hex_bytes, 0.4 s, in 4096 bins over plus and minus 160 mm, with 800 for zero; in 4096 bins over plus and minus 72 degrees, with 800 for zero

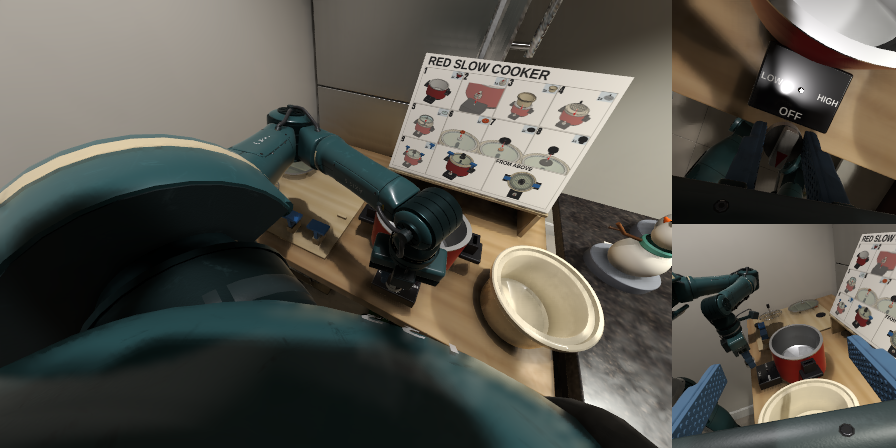R 485 163 108, -75 18 64, 65 0 76, 110. L 119 408 212, 4 99 12, 94 1 -33, 32. Base. Head 50 49. Camera 504, 0 75 66, 100 0 0

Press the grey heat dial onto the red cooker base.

8008008008008008000007AE81C86B7FC8057D4D0C800800800800800
